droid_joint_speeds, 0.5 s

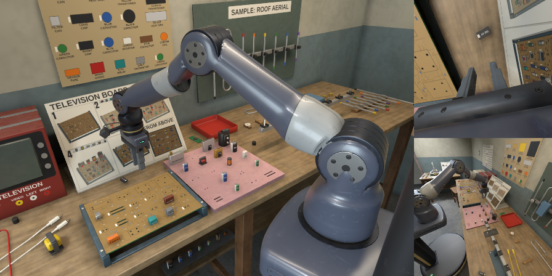R joints -6 67 48 0 65 -72, 673 67 44, 0 0 -100, 98 -20 0, 29. Torso joints 525. Base. Camera -31 540 564, 57 -67 -47, -78 -63 -4

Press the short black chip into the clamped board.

[-0.04, 0.04, -0.10, 0.00, 0.05, 0.73, 0.78, 0.000, 0.000, 0.000, 0.000]
